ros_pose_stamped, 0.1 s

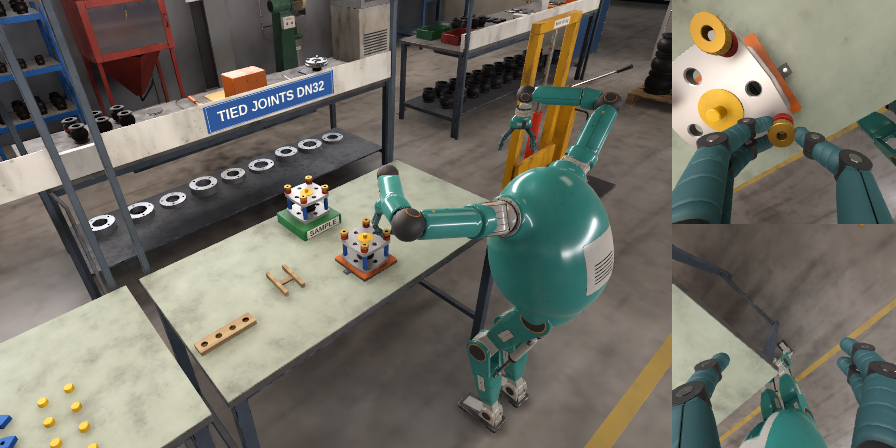R 367 -412 221, 0 0 -100, -66 -75 1, 121, tips 0 -70 145, 12 68 146, -12 68 147. L 377 371 143, 0 -1 -100, -59 -81 1, 19, tips 0 18 144, 12 -19 146, -12 -18 146. Base. Camera -564 1326 1111, 65 -50 -57, -63 -77 -5
right_pose: {position: {x: 0.3666, y: -0.4121, z: 0.2205}, orientation: {x: 0.936, y: -0.352, z: -0.002, w: 0.002}}
right_gripper: {position: 0.1208}
right_thumb: {thumb_x: 0.0000, thumb_y: -0.0698, thumb_z: 0.1451}
right_index: {index_x: 0.0115, index_y: 0.0685, index_z: 0.1464}
right_middle: {middle_x: -0.0115, middle_y: 0.0679, middle_z: 0.1465}
left_pose: {position: {x: 0.3765, y: 0.3714, z: 0.1430}, orientation: {x: 0.950, y: -0.311, z: 0.003, w: 0.005}}
left_gripper: {position: 0.0195}
left_thumb: {thumb_x: 0.0000, thumb_y: 0.0180, thumb_z: 0.1445}
left_index: {index_x: 0.0115, index_y: -0.0191, index_z: 0.1460}
left_middle: {middle_x: -0.0115, middle_y: -0.0181, middle_z: 0.1458}
base: {forward: 0.0000, left: 0.0000, turn_left: 0.000}

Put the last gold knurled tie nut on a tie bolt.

right_pose: {position: {x: 0.3665, y: -0.4119, z: 0.2207}, orientation: {x: 0.936, y: -0.352, z: -0.001, w: 0.002}}
right_gripper: {position: 0.1204}
right_thumb: {thumb_x: 0.0000, thumb_y: -0.0694, thumb_z: 0.1452}
right_index: {index_x: 0.0115, index_y: 0.0677, index_z: 0.1466}
right_middle: {middle_x: -0.0115, middle_y: 0.0676, middle_z: 0.1466}
left_pose: {position: {x: 0.3762, y: 0.3729, z: 0.1431}, orientation: {x: 0.843, y: -0.539, z: 0.004, w: 0.000}}
left_gripper: {position: 0.0044}
left_thumb: {thumb_x: 0.0000, thumb_y: 0.0013, thumb_z: 0.1374}
left_index: {index_x: 0.0115, index_y: -0.0055, index_z: 0.1410}
left_middle: {middle_x: -0.0115, middle_y: -0.0071, middle_z: 0.1418}
base: {forward: 0.0001, left: 0.0000, turn_left: 0.000}
